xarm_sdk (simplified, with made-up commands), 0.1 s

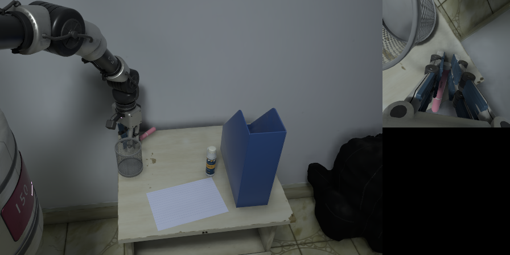R 343 458 20, 0 0 -100, -66 75 0, 15. Camera 389 -463 872, 13 75 -65, 99 -15 3
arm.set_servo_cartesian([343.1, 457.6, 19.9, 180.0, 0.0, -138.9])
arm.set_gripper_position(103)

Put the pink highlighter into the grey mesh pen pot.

arm.set_servo_cartesian([342.5, 456.9, 17.7, 180.0, 0.1, -138.9])
arm.set_gripper_position(2)
